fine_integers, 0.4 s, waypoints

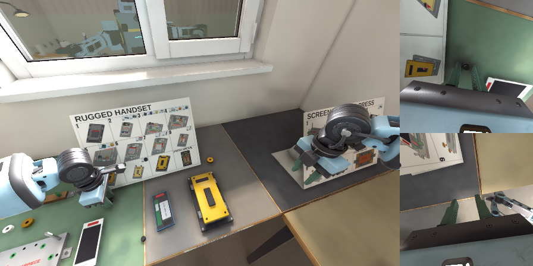R 429 -345 136, 1 0 -100, -97 -26 -1, 40. L 434 311 17, 0 -1 -100, -97 -24 0, 25. Base. Head -3 41. Camera 190 -4 537, 75 -4 -66, -5 -100 0
42942,-34538,13576,-24878,19119,-92,3982,43393,31121,1685,24719,-19310,92,2498,0,0,0,-500,7193

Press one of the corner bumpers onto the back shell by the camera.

42901,-34548,13572,-24866,19133,-76,3982,43368,31148,1559,24727,-19316,115,0,6,1,0,-493,7195
